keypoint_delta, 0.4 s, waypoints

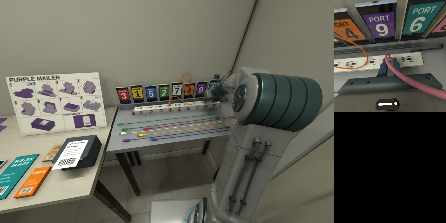R 263 392 636, -10 76 64, 99 0 16, 14. Head -2 38. Camera 464, 0 61 79, 100 0 0

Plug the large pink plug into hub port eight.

R500512503512501501484501497
